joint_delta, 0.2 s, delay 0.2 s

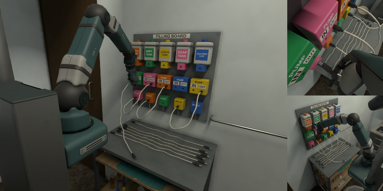R joints -15 27 92 45 117, 644 178 355, 33 64 -69, 1 -74 -68, 0, tips 18 42 106, 19 57 107, 6 45 63. Torso joints 803. Base. Camera -251 -489 591, 82 50 -28, 53 -85 3

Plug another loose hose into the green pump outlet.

R505515483510497500t500507496i501493497m500501499 B500500500
